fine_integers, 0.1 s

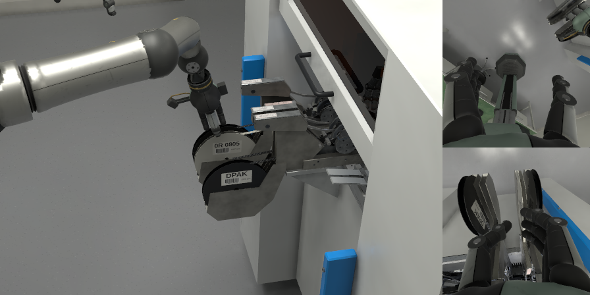R 697 -333 928, 24 -12 -96, 70 71 9, 16, tips 0 -17 145, 23 16 146, 0 17 146, -23 17 146. L 557 -61 1270, 0 0 -100, 0 -100 0, 126, tips 0 76 145, 23 -74 147, 0 -74 147, -23 -74 147. Camera -589 -1221 2053, 66 45 -61, 56 -83 0
69711,-33278,92768,10976,26559,-233,1611,0,-1718,14487,2303,1612,14616,0,1663,14603,-2303,1660,14627,55748,-6120,126987,-31394,8,40,12610,0,7574,14486,2303,-7406,14654,0,-7406,14655,-2303,-7406,14654

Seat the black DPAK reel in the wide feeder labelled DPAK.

67441,-35530,92921,10979,26582,-216,1601,0,-1737,14482,2303,1595,14595,0,1648,14580,-2303,1643,14605,55737,-6207,127018,-31400,8,15,12610,0,7574,14486,2303,-7406,14655,0,-7406,14655,-2303,-7406,14655
